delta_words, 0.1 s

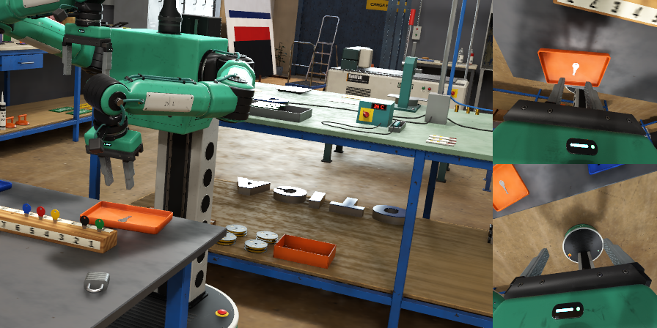R -393 208 1679, 0 100 0, -91 0 41, 110. L -239 395 1365, 11 94 32, -95 0 31, 40. Camera 499, 2 24 97, 100 -9 0

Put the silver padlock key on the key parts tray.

R right 0 tipaway 0 L left 3 up 17 near 8 tipnear 2 tipleft 1
